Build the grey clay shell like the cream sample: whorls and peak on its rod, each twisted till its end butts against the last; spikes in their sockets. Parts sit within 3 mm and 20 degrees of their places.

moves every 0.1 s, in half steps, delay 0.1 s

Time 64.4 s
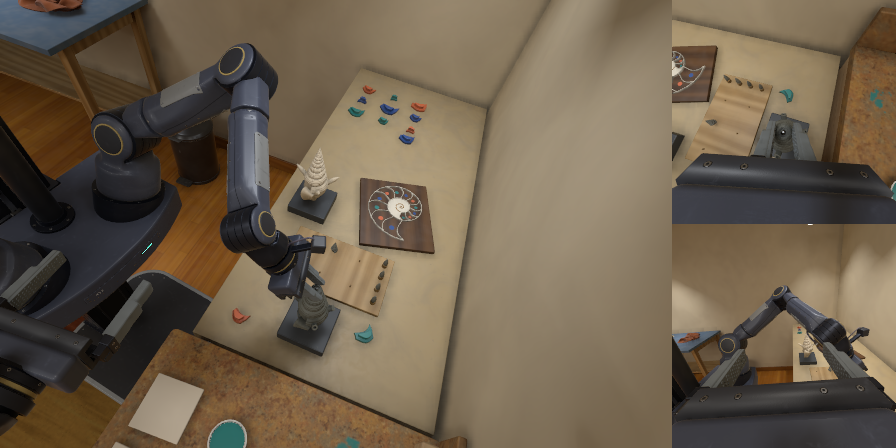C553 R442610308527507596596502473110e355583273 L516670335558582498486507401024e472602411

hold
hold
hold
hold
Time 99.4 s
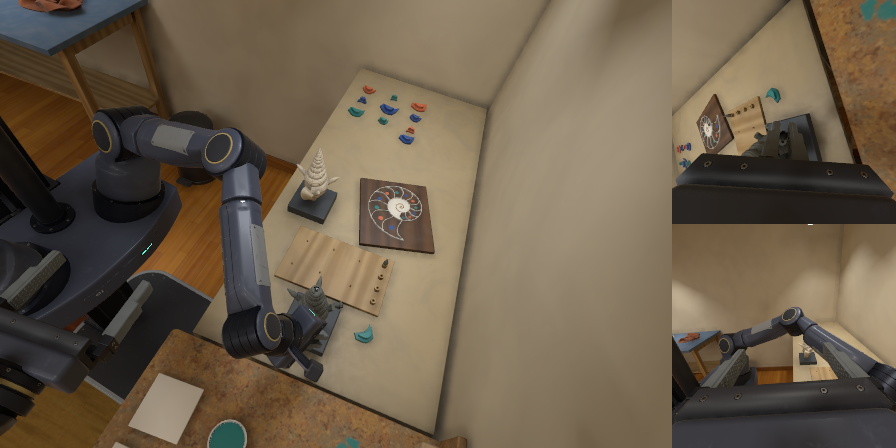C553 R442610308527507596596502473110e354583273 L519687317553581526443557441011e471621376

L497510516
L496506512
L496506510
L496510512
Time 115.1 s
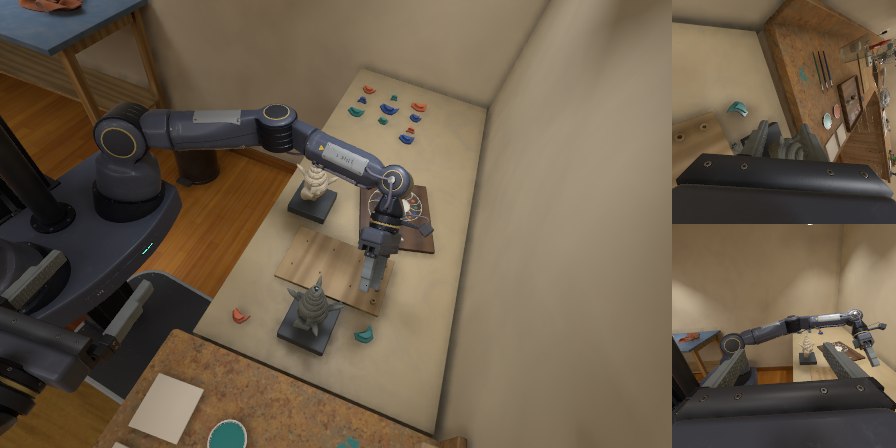C553 R442610308527507596596502473110e354583273 L543672339486567427441435452045e485641424

hold
hold
L508500508500502498500
L517504515500504496503
L507516518502512490500
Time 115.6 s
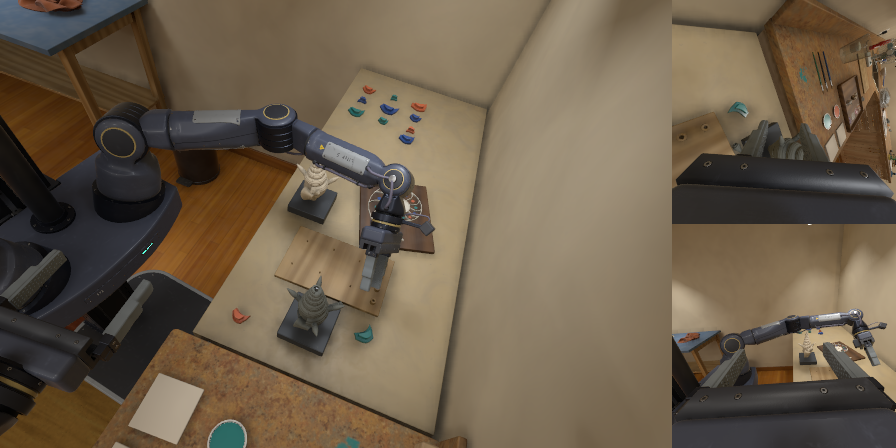C553 R442610308527507596596502473110e354583273 L544672340486567427440436453045e485641422

L491530516501524480506
L477550519501540470500
L469564521501550462503
L465570521500556458500
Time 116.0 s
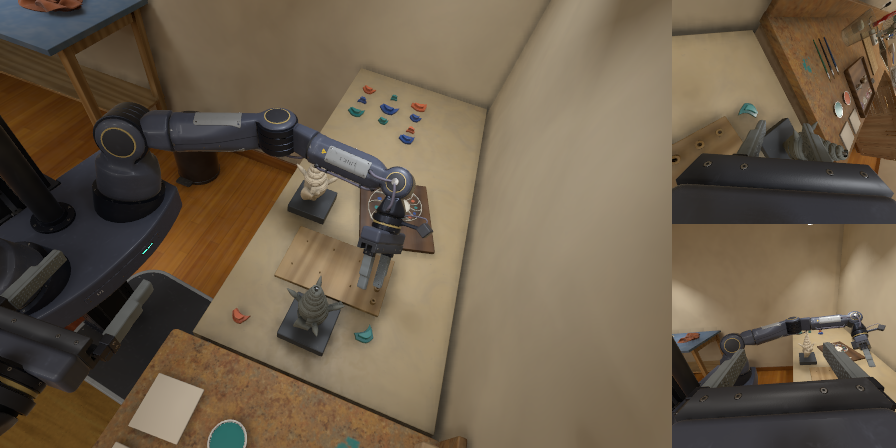C553 R442610308527507596596502473110e354583273 L542680343482570431421448468054e485645425

L465570523502556456504
L465570523502556456500
L465570523500556458503
L467566521500552460500
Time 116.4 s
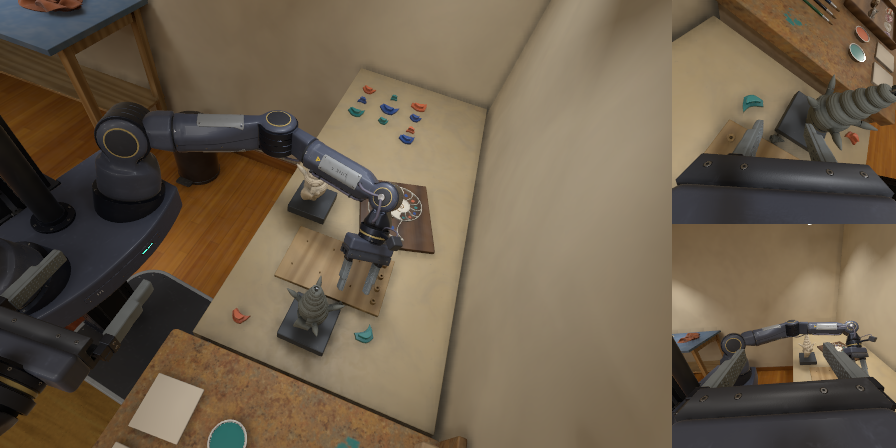C553 R442610308527507596596502473110e354583273 L536696348479577439403476505061e485651431

L473556519501544466500
L480538513501532476500
L486524509501520484500
L492510504500510492500
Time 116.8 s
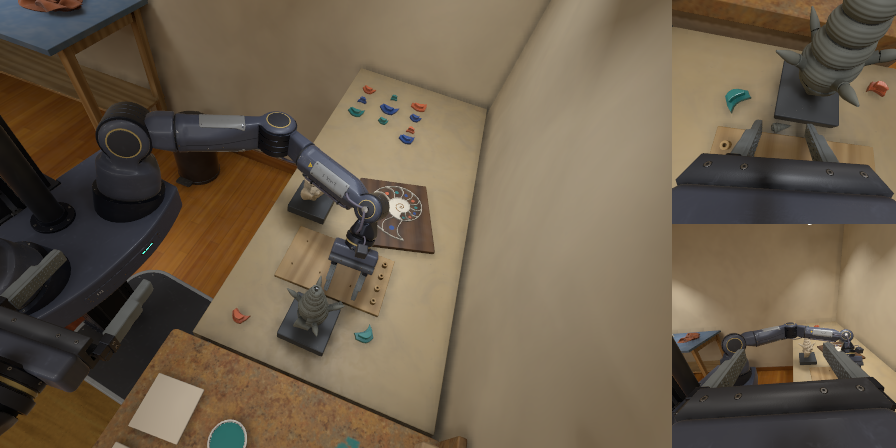C553 R442610308527507596596502473110e354583273 L531706351479581446405498532061e484654435

hold
hold
hold
hold
hold
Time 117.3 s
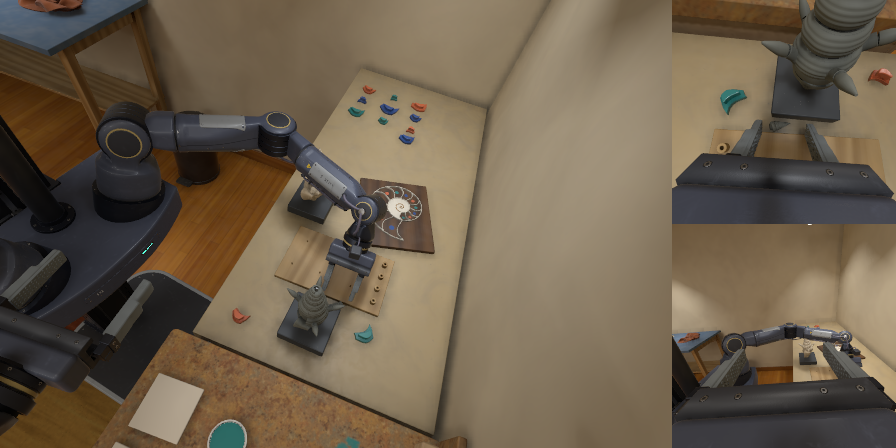C553 R442610308527507596596502473110e354583273 L530707352479582446406499535061e483655435

hold
L498514496
L496528490502500498500
L493538486
L492536488
L486528497
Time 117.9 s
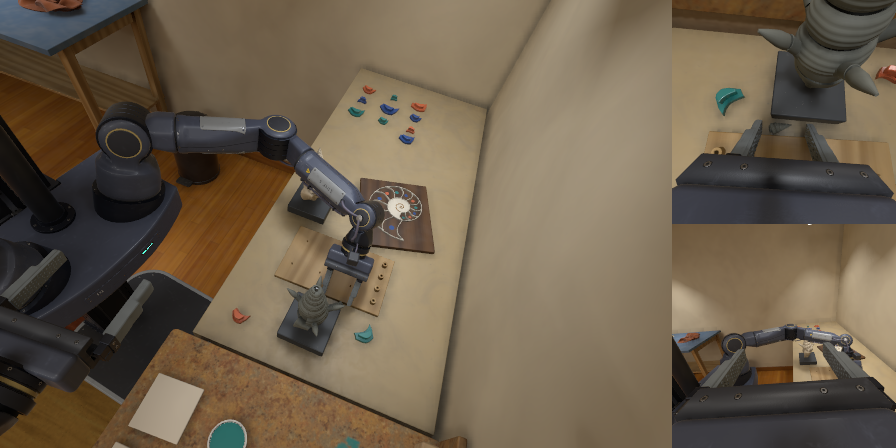C553 R442610308527507596596502473110e354583273 L530713350480582447406500535061e484658433

L478516503
L466506509
L456502514
L453498518
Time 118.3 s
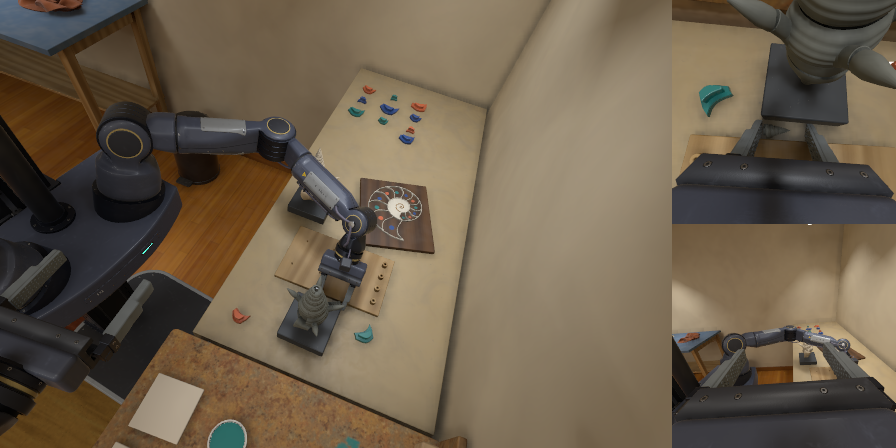C553 R442610308527507596596502473110e354583273 L525717350480582447406500535061e482659439

L453498518
L455498518
L453498518
L453498518
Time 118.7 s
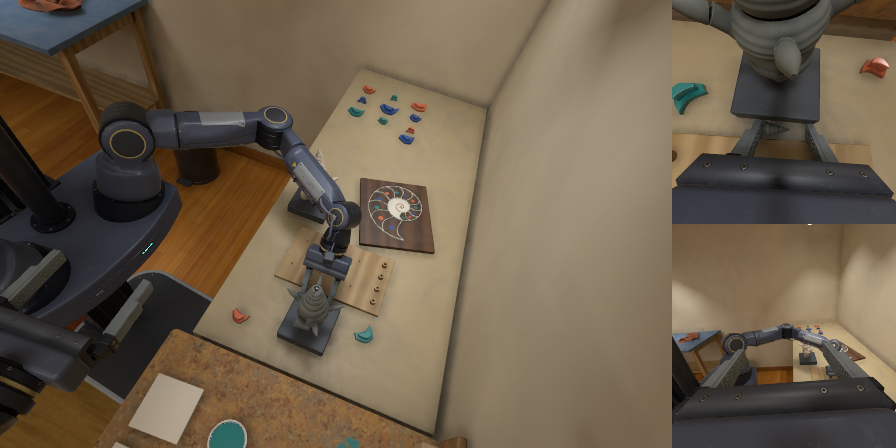C553 R442610308527507596596502473110e354583273 L515717354481582447406500535061e479658448

L453498516
L453498516
L453498518
L453498518
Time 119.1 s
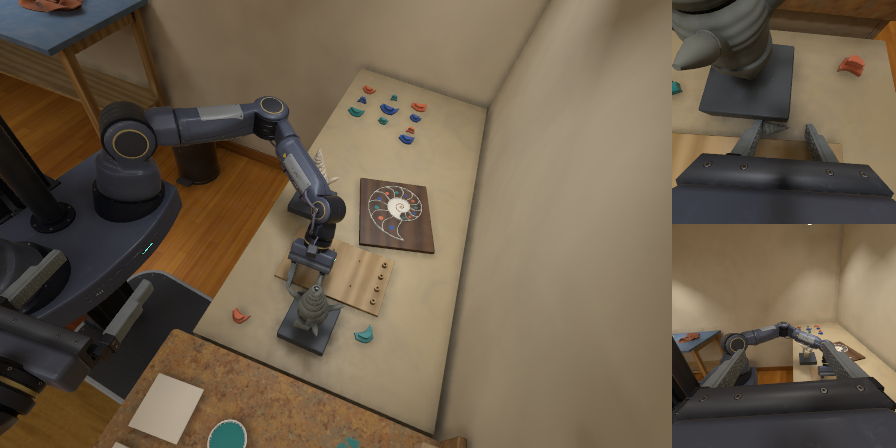C553 R442610308527507596596502473110e355583273 L506717357480582447406500535061e476656455

L453498516
L452498512
L454500508
L456500504
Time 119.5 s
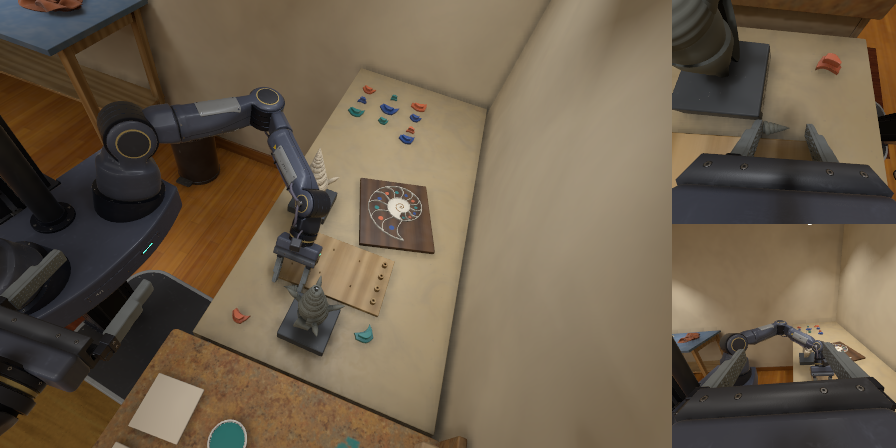C553 R442610308527507596596502473110e355583273 L496717361481582447406500535061e472654461

L456498498
L456498498
L458498496
L464498497
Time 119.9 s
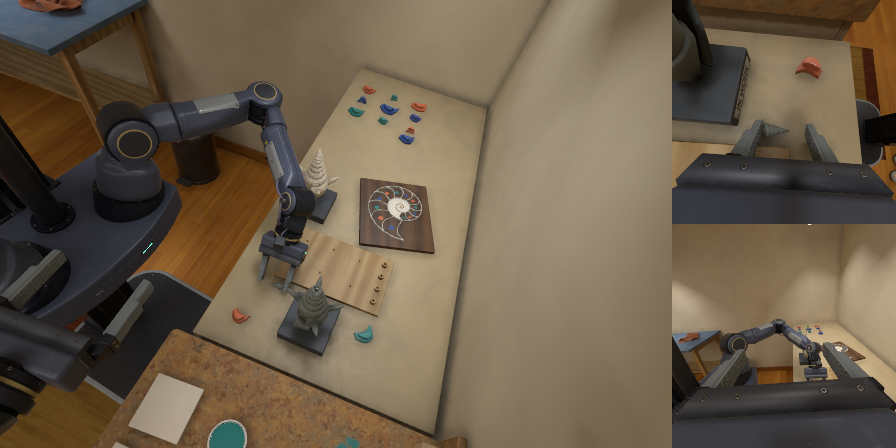C553 R442610308527507596596502473110e355583273 L487717360480582447406500535061e471652463

L470496497
L486490499
L502478500
L508460508
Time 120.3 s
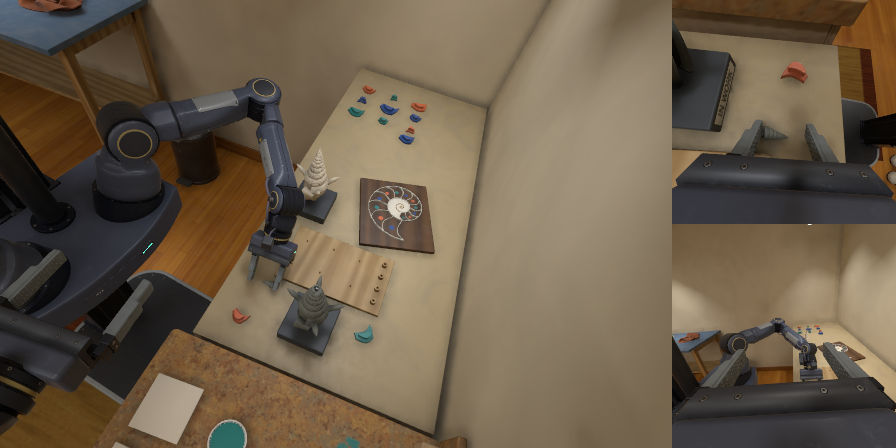C553 R442610308527507596596502473110e355583273 L483716360480582447406500535061e471651464

L507448514
L505454516
L502468512
L500484506
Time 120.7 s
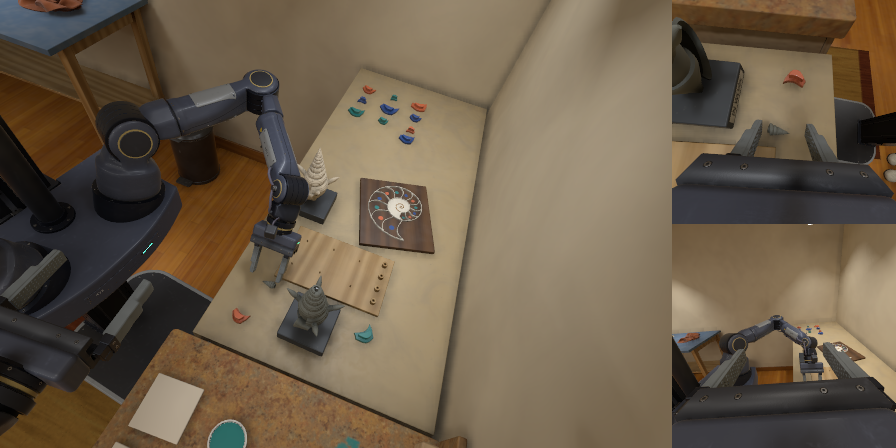C553 R442610308527507596596502473110e355583273 L485707362480582447406500535061e469645466

L498494502
hold
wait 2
L498500500502508494500
L498502502505518486495
